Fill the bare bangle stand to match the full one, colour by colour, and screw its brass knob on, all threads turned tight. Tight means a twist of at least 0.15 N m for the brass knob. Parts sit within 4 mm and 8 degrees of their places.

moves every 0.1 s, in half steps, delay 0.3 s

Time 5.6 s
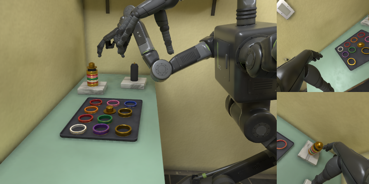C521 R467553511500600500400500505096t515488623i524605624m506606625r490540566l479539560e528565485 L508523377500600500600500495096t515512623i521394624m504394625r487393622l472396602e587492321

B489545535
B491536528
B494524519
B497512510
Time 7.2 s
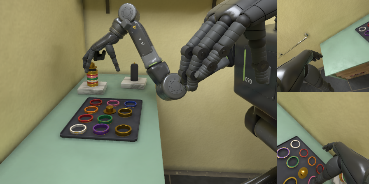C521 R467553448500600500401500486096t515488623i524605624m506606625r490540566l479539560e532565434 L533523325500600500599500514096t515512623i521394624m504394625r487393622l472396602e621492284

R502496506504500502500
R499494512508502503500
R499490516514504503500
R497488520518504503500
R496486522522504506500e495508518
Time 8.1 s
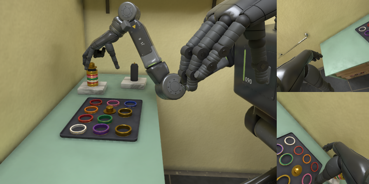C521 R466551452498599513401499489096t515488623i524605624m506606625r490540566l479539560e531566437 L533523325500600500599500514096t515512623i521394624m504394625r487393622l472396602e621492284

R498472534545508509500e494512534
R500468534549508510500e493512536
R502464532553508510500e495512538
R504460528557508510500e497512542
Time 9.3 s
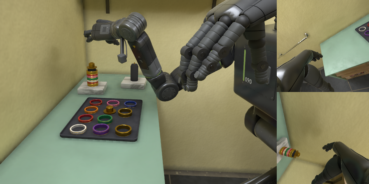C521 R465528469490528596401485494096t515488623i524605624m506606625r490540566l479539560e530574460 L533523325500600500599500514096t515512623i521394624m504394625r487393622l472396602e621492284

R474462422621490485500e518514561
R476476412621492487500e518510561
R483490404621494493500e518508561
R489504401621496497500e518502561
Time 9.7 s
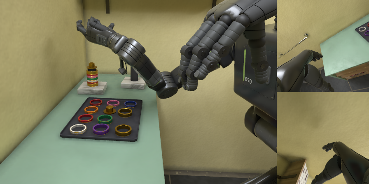C521 R460513460481448583402502478096t515488623i524605624m506606625r490540566l479539560e532577474 L533523325500600500599500514096t515512623i521394624m504394625r487393622l472396602e621492284

R499518400620496503500e518498561
R513528405620498511500e517492563
R525538412621500521500e517486565
R534544424618500529500e517480565
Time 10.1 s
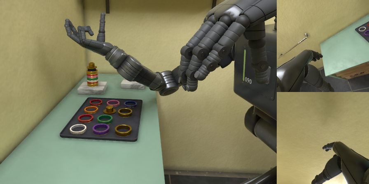C521 R456509438474405517404524486096t515488623i524605624m506606625r490540566l479539560e535579486 L533523325500600500599500514096t515512623i521394624m504394625r487393622l472396602e621492284

R541548439617498539500e517472565
R547554457615498545500e515468565
R552558474615496550500e515462565
R557562490610492554500e515458563
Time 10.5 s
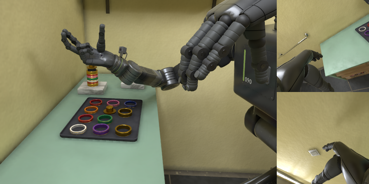C521 R460518416485421441401516504096t515488623i524605624m506606625r490540566l479539560e538576498 L533523325500600500599500514096t515512623i521394624m504394625r487393622l472396602e621492284

R556566504608488556500e514450559
R555570516604484556500e512448555
R554574528604478554500e510438551
R554576536601474547500e505428542
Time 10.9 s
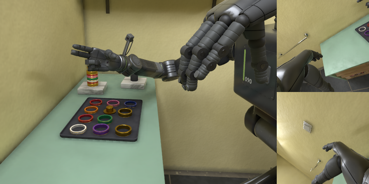C521 R471533408503484401402480500096t515488623i524605624m506606625r490540566l479539560e542569511 L533523325500600500599500514096t515512623i521394624m504394625r487393622l472396602e621492284

R550566536592476535500e498422534
R540552533575482522500e492426522
R530540528559488512500e491432513
R522528526548492507500e491436507
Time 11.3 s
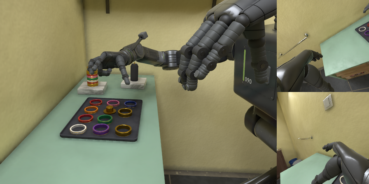C521 R481551413509555417417458464096t515488623i524605624m506606625r490540566l479539560e544557521 L533522325500600500599500514096t515512623i521394624m504394625r487393622l472396602e621492284

R516522525540498505500e494442506
R512518529536500503500e496446504
R509518535534504502500e500448506
R507514539532504502500e502452504
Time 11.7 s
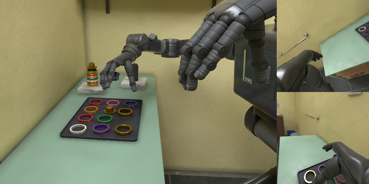C521 R487561420508584446425469441096t515488623i524605624m506606625r490540566l479539560e543544525 L533523325500600500599500514096t515512623i521394624m504394625r487393622l472396602e621492284

R505512538528506502500e504458504
R503506538526506504500e506460504
R503508538524506504500e508466507
R501504538522506504500e508466505
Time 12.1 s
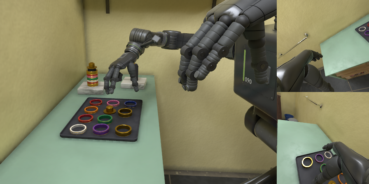C521 R489567428505596471425485436096t515488623i524605624m506606625r490540566l479539560e543533526 L533523325500600500599500514096t515512623i521394624m504394625r487393622l472396602e621492284

R499504536518506501500e508470505
R500502532516506501500e506476502
R502502528514506501500e508484507
R502498524512506503500e506484502
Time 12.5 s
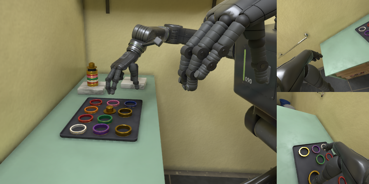C521 R489569436502599487423493437096t515488623i524605624m506606625r490540566l479539560e544526527 L533523325500600500599500514096t515512623i521394624m504394625r487393622l472396602e621492284

R501498520508504503500e506486502
R501498514506502502500
R501500510504502500500
hold
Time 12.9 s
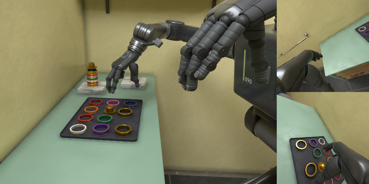C521 R489569442501600497420499440096t515488623i524605624m506606625r490540566l479539560e546522528 L533523325500600500599500514096t515512623i521394624m504394625r487393622l472396602e621492284

hold
hold
hold
hold
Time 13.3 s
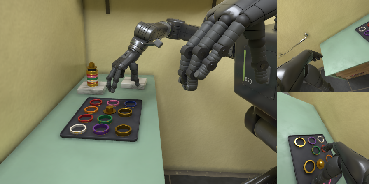C521 R489569445500600500419500441096t515488623i524605624m506606625r490540566l479539560e546521529 L533523325500600500599500514096t515512623i521394624m504394625r487393622l472396602e621492284

R502496500
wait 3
R502508502498496498500t500503501i500494501m500497500
R500518502494494496500t500508501i500488501m500491500
R500534504487488491500t500512501i500486500m500488500
R500542504481482487500t500512500i500488500m500488500
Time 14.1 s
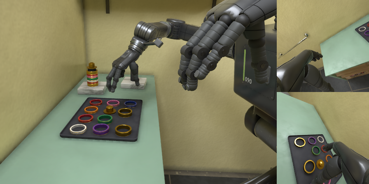C521 R489569444500600500419500441096t515488623i524605624m506606625r490540566l479539560e546521529 L533523325500600500599500514096t515512623i521394624m504394625r487393622l472396602e621492284

R498546506479478484500t500511500i500495500m500489500
R498546504477480484500t500505500i500497500m500495500
R498546504481484487500t500503500i500499500m501500500
R498546504485488491500t500506500i500496500m500499500r500500499l500500499
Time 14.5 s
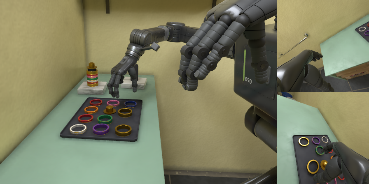C521 R489576445508599491425500433073t515502624i524588625m506592625r490540566l479539560e547525530 L533523325500600500599500514096t515512623i521394624m504394625r487393622l472396602e621492284

R500534502490492495500t500502500i500499500m500498500r499500500l501500500
R502524502496496498500t500504500i500498500m500497500r500500499
R502510500t500498500i500502500r500500501
hold
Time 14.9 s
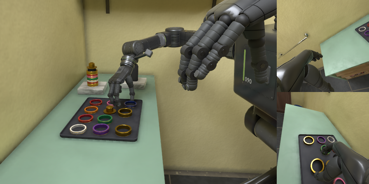C521 R489585445518596480433497426064t515508624i524585625m506589625r490540566l479539559e548531531 L533523325500600500599500514096t515512623i521394624m504394625r487393622l472396602e621492284

hold
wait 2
R502506500r500500499e500494500
R500516500
R500524498
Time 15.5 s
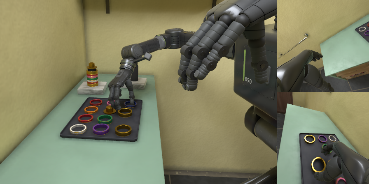C521 R489588445518596480434497425064t515507624i524587625m507586625r490540567l479539560e547533530 L533523325500600500599500514096t515512623i521394624m504394625r487393622l472396602e621492284

R500528500
R502524500
R502520500
R502514500
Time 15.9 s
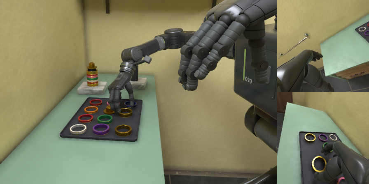C521 R489592445518596480433497425065t515507624i524587625m507586625r490540566l479539560e547533530 L533523325500600500599500514096t515512623i521394624m504394625r487393622l472396602e621492284

R500508500
R500502500
hold
Rm499501500
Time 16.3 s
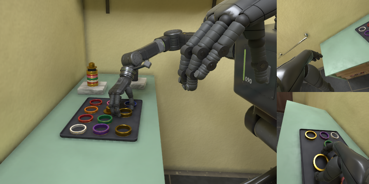C521 R489596445518596480434497425064t515507624i524587625m507586625r490540566l479539560e547535530 L533523325500600500599500514096t515512623i521394624m504394625r487393622l472396602e621492284

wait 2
Rt500506500i500494500m500495500
Rt500511500i500489500m500491500
Rt500504500i500499500m500498500
Rt500506500i500499500m500497500r500500497l500500498
R502496500i500499500
R502486500t500506500i500497500r500500497l500500497
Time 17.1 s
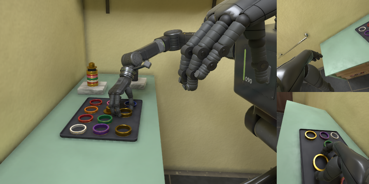C521 R489596445518596480434497425056t515511624i524581625m506582625r490540566l479539560e547535529 L533523325500600500599500514096t515512623i521394624m504394625r487393622l472396602e621492284

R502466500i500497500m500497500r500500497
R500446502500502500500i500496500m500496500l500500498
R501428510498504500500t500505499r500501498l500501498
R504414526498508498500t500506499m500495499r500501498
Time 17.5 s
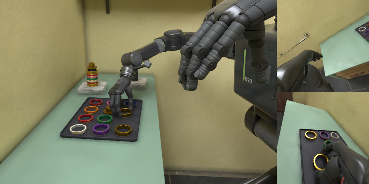C521 R489595445518596480433497425052t515514625i524581625m506581625r490540563l479539557e547535530 L533523325500600500599500514096t515512623i521394624m504394625r487393622l472396602e621492284

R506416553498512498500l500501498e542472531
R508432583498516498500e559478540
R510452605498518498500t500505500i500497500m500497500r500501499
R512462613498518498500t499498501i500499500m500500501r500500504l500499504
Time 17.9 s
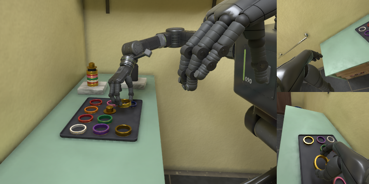C521 R489584446518596479432496427050t516515624i524578626m506581626r490540561l479540555e549531532 L533523325500600500599500514096t515512623i521394624m504394625r487393622l472396602e621492284

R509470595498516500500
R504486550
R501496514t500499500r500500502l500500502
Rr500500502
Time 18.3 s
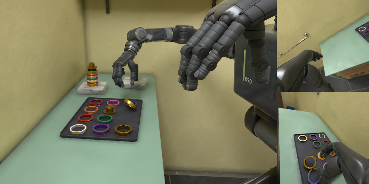C521 R490571465516596475423496436040t515521624i524576626m506575625r490541560l478540554e563529540 L533523325500600500599500514096t515512623i521394624m504394625r487393622l472396602e621492284

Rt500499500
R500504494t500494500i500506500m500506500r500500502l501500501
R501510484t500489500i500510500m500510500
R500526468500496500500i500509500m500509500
